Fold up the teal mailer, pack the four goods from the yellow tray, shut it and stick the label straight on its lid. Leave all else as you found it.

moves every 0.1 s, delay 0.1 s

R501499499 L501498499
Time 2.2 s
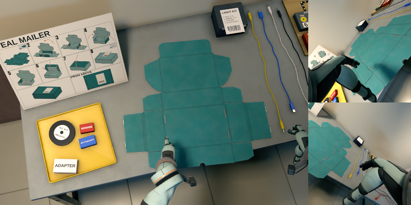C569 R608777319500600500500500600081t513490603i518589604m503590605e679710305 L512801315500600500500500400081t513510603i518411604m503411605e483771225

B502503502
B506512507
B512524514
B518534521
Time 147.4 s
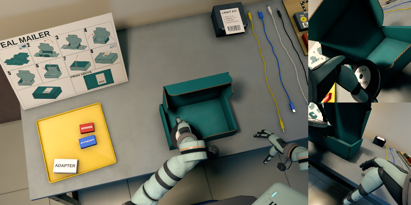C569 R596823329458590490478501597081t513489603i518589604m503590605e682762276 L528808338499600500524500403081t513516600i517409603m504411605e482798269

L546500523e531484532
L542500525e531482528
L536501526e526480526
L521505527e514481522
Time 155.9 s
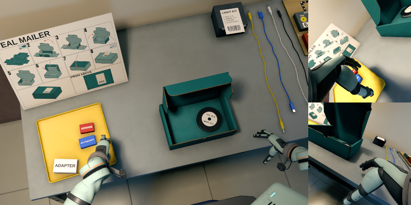C569 R596823328458590490478501597081t513489603i518589604m503590605e682762276 L456807321500600500504500400064t513499604i518423606m504422605e428762229

L448498491500502501500e495479484
L448499490500503501500e496480487
L449500490500503501500e498487490
L458508491500503501500e500498495
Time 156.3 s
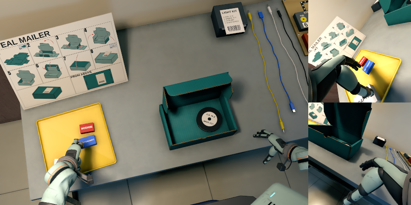C569 R596823328458590490478501597081t513489603i518589604m503590605e682762276 L432807317501600500500500400064t513499604i518423606m504422605e425751222

L470515492
L485511495500501501500
hold
L501499499
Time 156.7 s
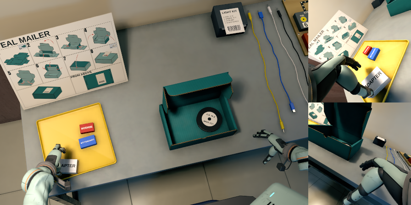C569 R595823328459590490478501597081t513489603i518589604m503590605e682763276 L419812314500600500497500400064t513499604i518423606m504422605e426752220

L501498499500500500500
L501498499
hold
hold
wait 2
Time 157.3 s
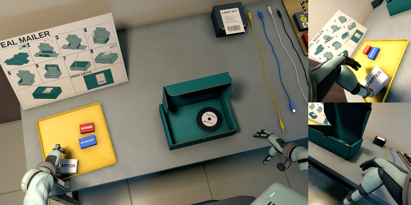C569 R596823328458590490478501597081t513489603i518589604m503590605e682763276 L418812314500600500496500400064t513499604i518423606m504422605e426752220

L502498500
hold
hold
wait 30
L502509498t500501500i500499500m500499500
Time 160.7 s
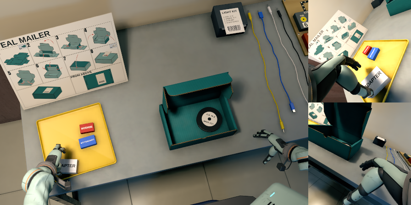C569 R596823328458590490478501597081t513489603i518589604m503590605e682763276 L419812314500600500496500400064t513499604i518423606m504422605e426752221

L503520498500499500500
L502521499
L501518499
L501516499
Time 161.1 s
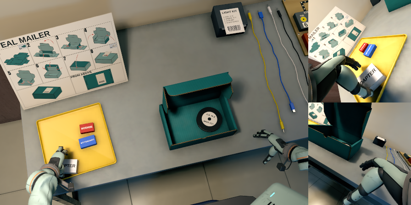C569 R596823328458590490478501597081t513489603i518589604m503590605e682763276 L419821314500600500497500400066t512500604i518422606m504422605e427757221

L501514499
L501508499
L500501499
hold
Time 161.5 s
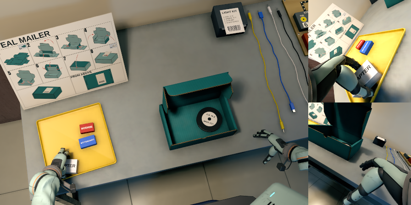C569 R596823328458590490478501597081t513489603i518589604m503590605e682763276 L419826314500600500497500400066t512500604i518422606m504422605e429762222

Lt500497500i500502500m500503500
Lt500495500i500504500m500505500
Lt500495500m500505500
Lt500495500i500504500m500505500
Lt500495500i500504500m500505500
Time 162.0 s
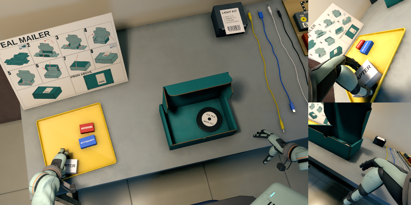C569 R596823328458590490478501597081t513489603i518589604m503590605e682763276 L419826314500600500497500400058t513496604i518425606m504425605e429762222

Lt500495500i500504500m500505500
Lt500495500i500504500m500505500
Lt500496500i500504500m500505500
Lt500501500i500505500m500505500
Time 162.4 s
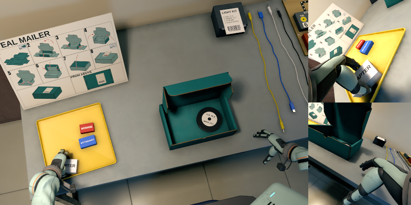C569 R596823328458590490478501597081t513489603i518589604m503590605e682763276 L419826314500600500497500400049t513492604i518429606m504431605e429762222

Li500505500m499500500
Li500505500m500499500
Lt500498500i500501500m500501500
Lt500493500i500502500m500503500
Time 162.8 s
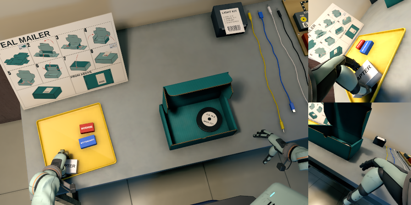C569 R596823328458590490478501597081t513489603i518589604m503590605e682763276 L419826314500600500497500400047t513493604i518434606m503432605e429762222

Lt501488499i500505499m500505499
Lt501487499i500506499
Li500507499
Lt501488499i500508499m500505499
hold
L501497499
L501492499
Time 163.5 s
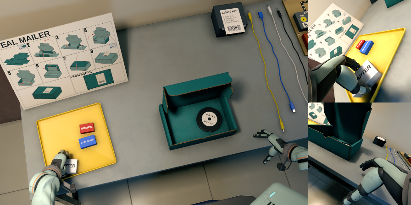C569 R596823328458590490478501597081t513489603i518589604m503590605e682763276 L419826314500600500497500400044t513491604i518434605m503434605e429762222

L500486499
L500478499
L501473499
L501480500
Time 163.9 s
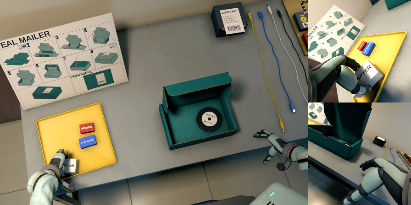C569 R595823328459590490478501597081t513489603i518589604m503590605e682762276 L419821314500600500497500400044t513491604i518434605m503434605e427758221

hold
hold
L501498499
hold
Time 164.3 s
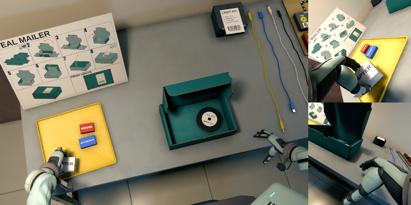C569 R596823328458590490478501597081t513489603i518589604m503590605e682763276 L419817314500600500497500400044t513491604i518434605m503434605e426755221

hold
hold
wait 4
L506485498500498500500
L512473498
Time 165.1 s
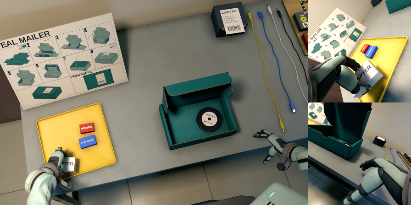C569 R595823328459590490478501597081t513489603i518589604m503590605e682762276 L420816314500600500498500400044t513491604i518434605m503434605e426755221

L523474502500498500500
L534479507500497500500e499497503
L543485510500497500500
L549491511500497500500t499488499
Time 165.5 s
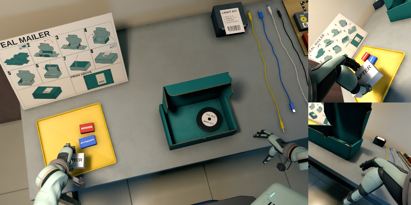C569 R596823328458590490478501597081t513489603i518589604m503590605e682762276 L431807316500600500502500400044t513491604i518434605m503434605e425750220

L551494511500497500500
L552494512501497500500
L552495512501497499500
L552495511500497499500
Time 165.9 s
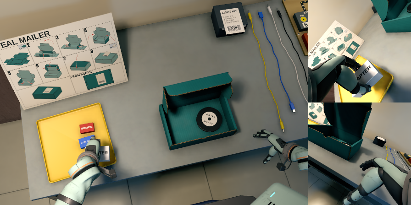C569 R595823329459590490478501597081t513489603i518589604m503590605e682762276 L453805321499600500507500400044t512491604i518435605m503434605e426757228

L552496511500497499500e515531535
L551496512500496499500
L551497512500496499500
L551497512500497500500t502488499i499507499
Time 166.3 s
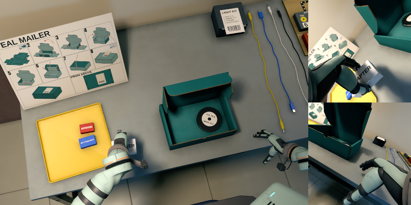C569 R596823328459590490478501597081t513489603i518589604m503590605e682763276 L476804327500600500512500401044t512491604i518435605m503434605e432770243

L551497511500497500500
L551497511500497499500
L551497512500497499500
L551497512500497500500
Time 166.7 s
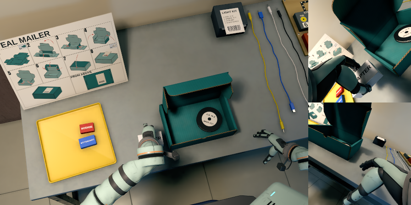C569 R596823328459590490478501597081t513489603i518589604m503590605e682762276 L499804333500600500517500402044t513491605i517435605m503434605e446781261

L549498514500497500500
L546498516501497500500
L539499520501497500500
L529501524
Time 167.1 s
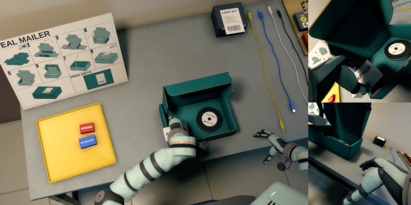C569 R596823329458590490478501597081t513489603i518589604m503590605e682762276 L520804340500600500522500402044t513491605i517435605m503434605e465786277

L515507525500499499500
L503514524
L497520517t499488499m501504499
L496526509
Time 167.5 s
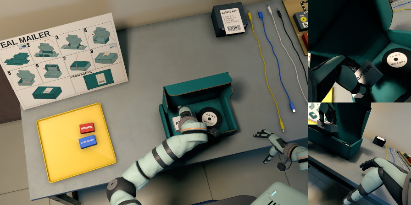C569 R596823329458590490478501597081t513489603i518589604m503590605e682763276 L527809351500600500524500403044t513491605i517435605m503434605e474784285

L496531504e496501496
L497532501e497501496
L498525500
L498515499
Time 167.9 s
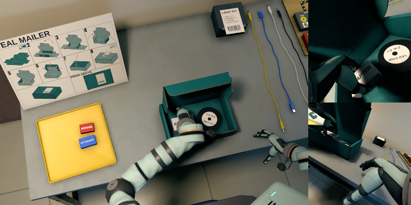C569 R596823328458590490478501597081t513489603i518589604m503590605e682762276 L526823353500600500524500403044t512491605i517435605m504434605e473784284

L498506498
Lt501491499i500505499m500503499
L499498499t500497500i500502500m500501500
Lt500501500i500499500m500499500
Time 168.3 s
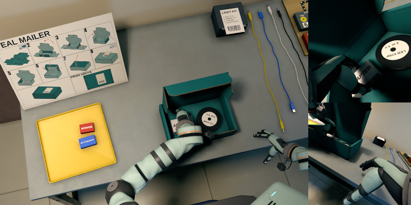C569 R596823329458590490478501597081t513489603i518589604m503590605e682762276 L526826353500600500524500403044t512491604i517434605m504434605e473785283

Lt500501500i500499500m500499500
Lt500502500i500498500m500498500
Lt500502500i500498500m500497500
Lt500506500i500493500m500493500
Lt500508500i500490500m500490500
Lt501505500
hold
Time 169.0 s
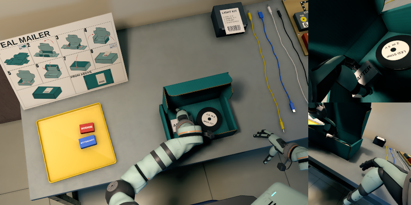C569 R596823329458590490478501597081t513489603i518589604m503590605e682762276 L526826353500600500524500403058t512497605i517427606m504427605e473785283

hold
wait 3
L499499499
L498499499
hold
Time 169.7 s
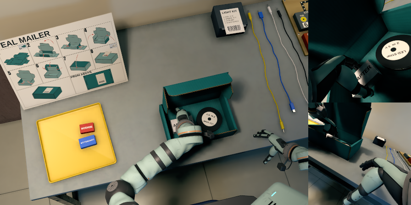C569 R596823329458590490478501597081t513489603i518589604m503590605e682762276 L526826353500600500524500403065t513499605i517422605m504422605e473785283

hold
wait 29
L500476498
L500455495
L500459487e499497503
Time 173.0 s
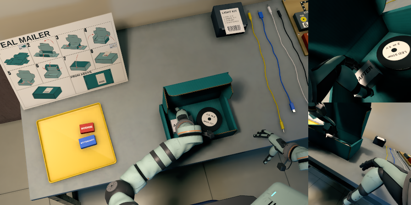C569 R596823329458590490478501597081t513489603i518589604m503590605e682762276 L525822353500600500524500403065t513499605i517422605m504422605e473785283

L500472479500501501500t500503500i500497500m500497500
L494482474500505501500t500507500i500492500m500493500
L485490472500509500500t500507500
L475495474500513500500
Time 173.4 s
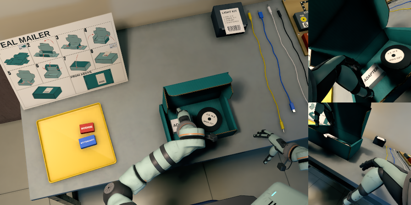C569 R596823329458590490478501597081t513489603i518589604m503590605e682762276 L525809346500600501521501402071t513502605i518419606m504419605e470785281

L466497478499517500500
L462499484499519500500
L460499490500518500500
L459499495500518500500
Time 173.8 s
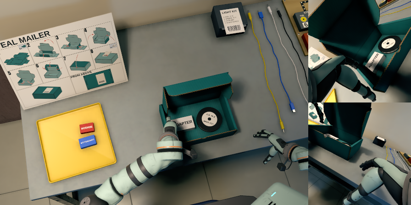C569 R596823328458590490478501597081t513489603i518589604m503590605e682762276 L512808336500600500497500400080t513507604i518414605m504415605e452781270

L459499498499518500500
L459499501499518500500
L459500502500519500500
L459500502500519500500
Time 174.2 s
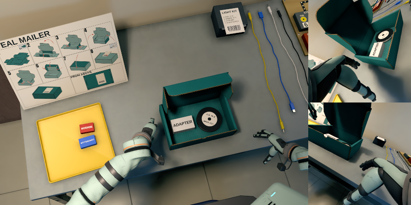C569 R596823328458590490478501597081t513489603i518589604m503590605e682762276 L494808336500600500469500405080t513507604i518414605m504415605e436769259

L459499503500518500500
L459499504500518500500
L459500504500518500500
L460500503501518501500
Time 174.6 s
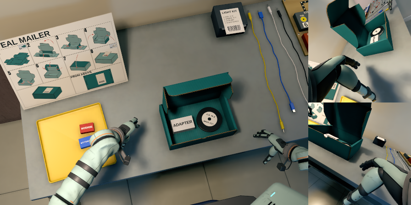C569 R596823328458590490478501597081t513489603i518589604m503590605e682762276 L476808337500600499444500417080t513507604i518414605m504415605e429759254

L460500503501519501500
L460501502500519500500
L461501502500518500500
L461501500500518501500
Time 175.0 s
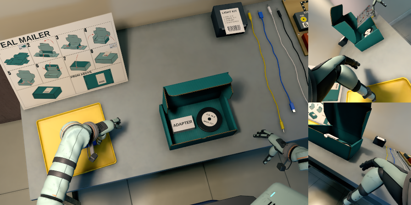C569 R596823328458590490478501597081t513489603i518589604m503590605e682762276 L457809339501600500423500436080t513507604i518414605m504415605e429757254

L462503497500518501500
L467510495500518500500
L474516494500516501500
L486511495500509501500
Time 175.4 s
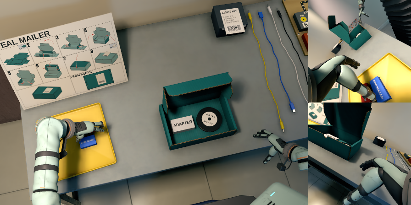C569 R596823328458590490478501597081t513489603i518589604m503590605e682762276 L441812338501600500409501459080t513507604i518414605m504415605e431758261

L496503498
hold
hold
hold
